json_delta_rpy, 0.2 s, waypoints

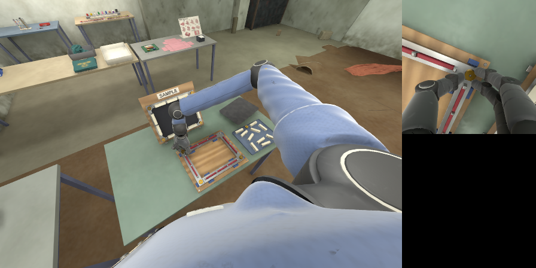R 611 -106 55, 3 2 -100, 89 46 4, 17, tips 0 -20 176, 15 21 179, -15 16 178. Base. Camera 127 -35 871, 56 -24 -80, -39 -92 0

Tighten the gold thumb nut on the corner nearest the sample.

{"arm": {"position": {"x": 0.0, "y": -0.1, "z": 4.5}, "rotation": {"roll": 0.1, "pitch": 0.0, "yaw": 7.8}, "grip": 0.14, "thumb": {"thumb_x": 0.0, "thumb_y": -2.6, "thumb_z": -0.4}, "index": {"index_x": 0.0, "index_y": 1.7, "index_z": -1.1}, "middle": {"middle_x": 0.0, "middle_y": 3.8, "middle_z": -0.6}}}
